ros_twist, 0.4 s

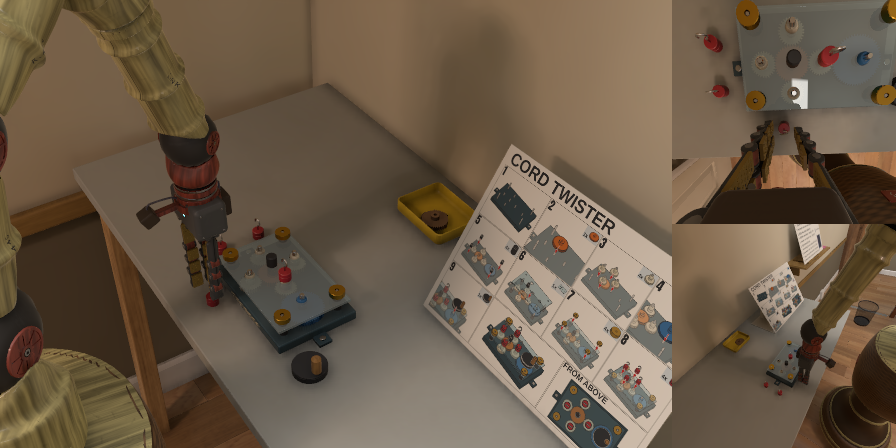R 381 276 52, 1 0 -100, 5 -100 0, 32. Base. Camera 42 -740 1034, 38 67 -64, 87 -50 -1

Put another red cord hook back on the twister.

twist: {linear: {x: 0.002, y: 0.000, z: -0.060}, angular: {x: 0.00, y: 0.00, z: 0.00}}
gripper: {position: 0.032}
cmd_vel: {linear: {x: 0.000, y: 0.000}, angular: {z: 0.000}}
